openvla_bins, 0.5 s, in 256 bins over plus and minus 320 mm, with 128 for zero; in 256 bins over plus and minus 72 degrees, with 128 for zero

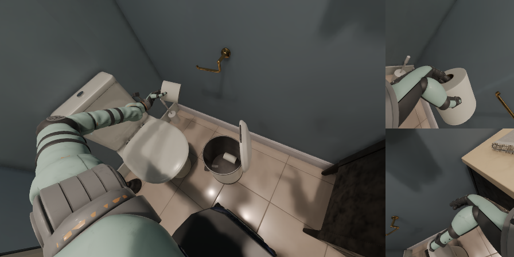R 340 -6 176, -45 -37 81, 89 -25 37, 81, tips 13 -10 103, 18 89 104, 3 90 105. L -157 -203 717, 93 -36 7, 26 51 -82, 26, tips 13 -18 104, 18 -58 105, 3 -56 105. Camera 1099, -29 -50 -81

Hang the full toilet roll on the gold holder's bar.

128 128 128 128 128 128 255 128 128 128 128 128 128 128 128 128 144 92 123 129 159 116 35 128 128 128 128 128 128 128 128 128
